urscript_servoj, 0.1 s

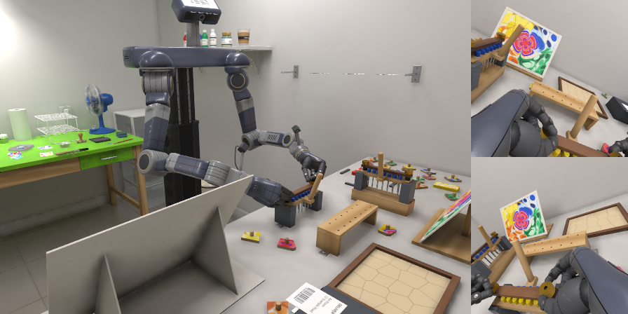R joints 39 30 -50 71 79 -45 8, 594 -75 108, 3 89 -46, 100 -3 0, 8, tips 15 31 124, 16 63 126, 7 44 68, -10 40 60, -21 39 54. L joints 44 16 -56 87 40 -30 44, 591 75 113, 36 -82 -45, -92 -40 -1, 0, tips 12 -36 123, 19 -45 119, 7 -43 69, -9 -40 61, -20 -39 55. Torso joints 612. Base. Camera 1141 -816 509, -69 66 -29, 69 72 -1
servoj([0.6734, 0.5182, -0.8710, 1.2445, 1.3793, -0.7903, 0.1453]) # right
rq_move(234) # right
set_thumb([0.015, 0.031, 0.124]) # right
set_index([0.016, 0.063, 0.126]) # right
set_middle([0.007, 0.044, 0.068]) # right
set_ring([-0.010, 0.040, 0.060]) # right
set_little([-0.021, 0.039, 0.054]) # right
servoj([0.7707, 0.2819, -0.9751, 1.5187, 0.7015, -0.5274, 0.7685]) # left
rq_move(255) # left
set_thumb([0.012, -0.036, 0.123]) # left
set_index([0.019, -0.045, 0.119]) # left
set_middle([0.007, -0.043, 0.069]) # left
set_ring([-0.009, -0.040, 0.061]) # left
set_little([-0.020, -0.039, 0.055]) # left
set_torso([0.612])
set_base([0.000, 0.000, 0.0000])

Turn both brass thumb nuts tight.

servoj([0.6990, 0.4504, -0.8838, 1.3236, 1.2383, -0.7056, 0.2667]) # right
rq_move(255) # right
set_thumb([0.019, 0.064, 0.109]) # right
set_index([0.023, 0.028, 0.107]) # right
set_middle([0.007, 0.044, 0.065]) # right
set_ring([-0.010, 0.041, 0.057]) # right
set_little([-0.021, 0.040, 0.052]) # right
servoj([0.8101, 0.3632, -1.0200, 1.4560, 0.9129, -0.5548, 0.6061]) # left
set_thumb([0.019, -0.065, 0.108]) # left
set_index([0.021, -0.032, 0.111]) # left
set_middle([0.007, -0.043, 0.066]) # left
set_ring([-0.009, -0.040, 0.058]) # left
set_little([-0.020, -0.039, 0.053]) # left
